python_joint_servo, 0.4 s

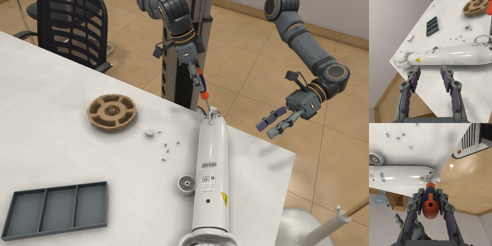R joints -17 -3 129 18 -100 -62, 370 -130 202, 20 35 -91, -91 42 -4, 30. L joints 23 -2 61 60 -76 54, 575 1 177, 17 -86 -48, -84 12 -52, 50. Torso joints 847. Camera 916 -405 683, -61 27 -74, 32 95 9
right.servo_j([-0.291, -0.059, 2.253, 0.311, -1.744, -1.079])
right.gripper.move(0.030)
left.servo_j([0.410, -0.040, 1.063, 1.043, -1.332, 0.947])
left.gripper.move(0.050)
torso.move(0.847)

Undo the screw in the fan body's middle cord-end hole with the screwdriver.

right.servo_j([-0.278, -0.059, 2.240, 0.298, -1.756, -2.086])
right.gripper.move(0.001)
left.servo_j([0.411, -0.040, 1.062, 1.043, -1.332, 0.947])
